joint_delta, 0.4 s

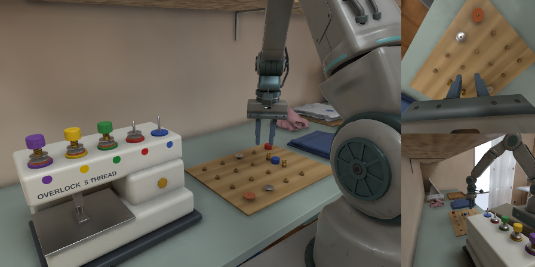R joints 16 33 -19 108 16 42 -1, 484 -243 122, 0 1 -100, 68 73 1, 28. Torso joints 537. Base. Camera -44 329 418, 79 -51 -34, -55 -83 -2

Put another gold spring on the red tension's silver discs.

R610591540423498480356499 B500500500
